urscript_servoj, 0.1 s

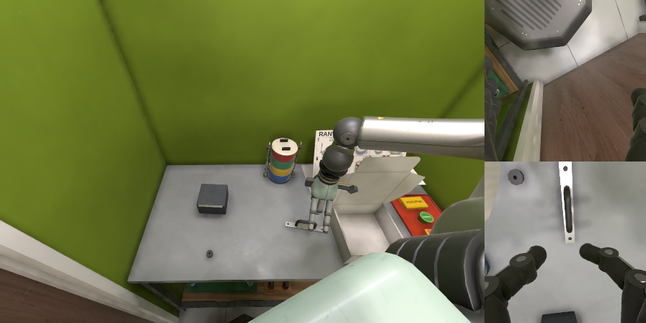R joints 110 82 -129 121 -71 -8 -20, 366 -426 993, 1 0 -100, -83 56 -1, 32, tips 0 -28 145, 23 101 131, 0 22 146, -23 102 130. L joints -41 4 -8 126 0 -97 -45, 162 196 816, -22 0 -98, -56 82 12, 126, tips 0 76 145, 23 -74 147, 0 -74 147, -23 -74 147. Torso joints 874. Base. Head -24 46. Camera 124 -35 1603, 64 -28 -72, -41 -91 0
servoj([1.9113, 1.4280, -2.2497, 2.1069, -1.2477, -0.1358, -0.3408]) # right
rq_move(191) # right
set_thumb([0.000, -0.028, 0.145]) # right
set_index([0.023, 0.101, 0.131]) # right
set_middle([0.000, 0.022, 0.146]) # right
set_ring([-0.023, 0.102, 0.130]) # right
servoj([-0.7231, 0.0760, -0.1472, 2.1975, -0.0003, -1.6872, -0.7941]) # left
rq_move(0) # left
set_thumb([0.000, 0.076, 0.145]) # left
set_index([0.023, -0.074, 0.147]) # left
set_middle([0.000, -0.074, 0.147]) # left
set_ring([-0.023, -0.074, 0.147]) # left
set_torso([0.874])
set_base([0.000, 0.000, 0.0000])
set_head([-0.4216, 0.7995])

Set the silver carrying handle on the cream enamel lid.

servoj([1.6911, 1.4072, -2.1733, 2.0571, -1.1238, -0.2041, -0.3862]) # right
rq_move(194) # right
set_thumb([0.000, -0.025, 0.145]) # right
set_index([0.023, 0.103, 0.128]) # right
set_middle([0.000, 0.024, 0.147]) # right
set_ring([-0.023, 0.103, 0.129]) # right
servoj([-0.7235, 0.0757, -0.1467, 2.1978, -0.0028, -1.6871, -0.7920]) # left
set_base([0.000, 0.000, -0.0001])
set_head([-0.4202, 0.7997])
